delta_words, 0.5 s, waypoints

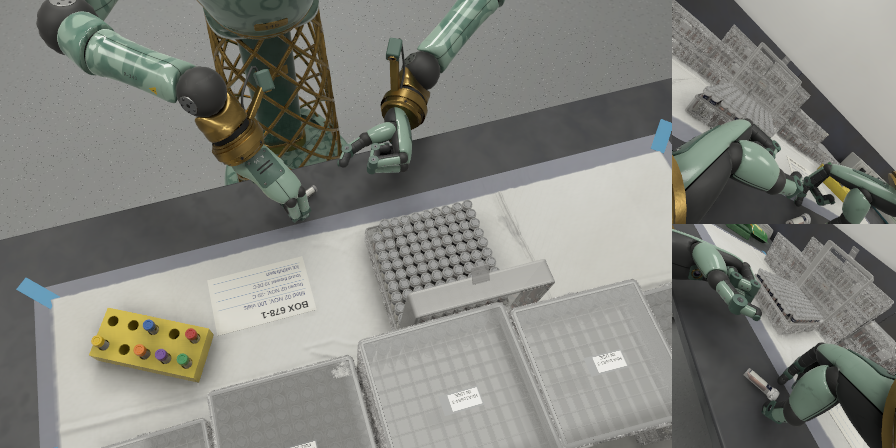R -75 693 371, 9 99 7, 65 -1 -76, 15, tips 13 20 105, 13 59 106, 5 37 62. L 5 647 396, -86 0 -50, -50 0 86, 0, tips 13 -26 103, 19 -38 45, 5 -36 42. Camera 705, -2 90 44, 100 2 0

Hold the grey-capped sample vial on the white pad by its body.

R left 4 down 2 away 1 tipaway 7 tipright 13 open 1t500500500i500500500m500500499 L left 1 open 1t500500500i500499500m500499500
